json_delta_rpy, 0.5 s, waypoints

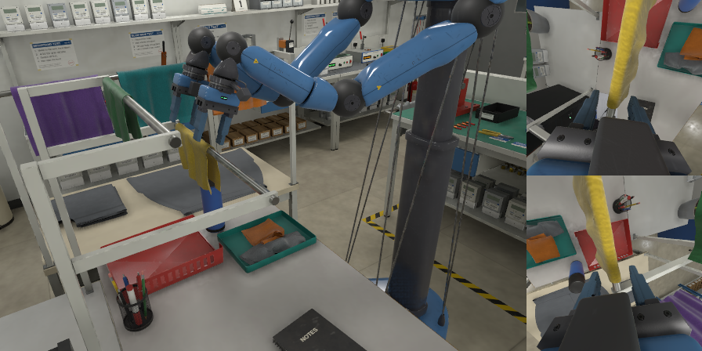R 712 -222 497, 38 0 -93, 93 1 38, 53. L 710 -37 497, 38 0 -93, -93 0 -38, 53. Base. Camera 1033 823 834, -43 -78 -45, -86 50 -5

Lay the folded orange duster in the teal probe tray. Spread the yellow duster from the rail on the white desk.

{"right": {"position": {"x": 6.1, "y": -0.2, "z": -17.0}, "grip": 0.54}, "left": {"position": {"x": 6.5, "y": 0.1, "z": -16.3}, "rotation": {"roll": 0.0, "pitch": -0.1, "yaw": 0.0}, "grip": 0.54}, "base": {"forward": 0.0, "left": 0.1, "turn_left": 0.0}}
